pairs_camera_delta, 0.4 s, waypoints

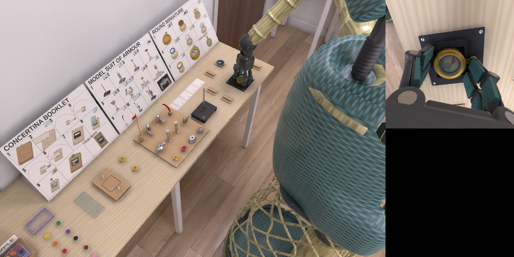R 264 -270 1813, -1 60 80, -49 -70 52, 68. Camera 1324, 0 -60 -80

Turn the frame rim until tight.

position x=+0 y=-23 z=-29 rotation rx=+0.0 ry=+0.0 rz=-0.1
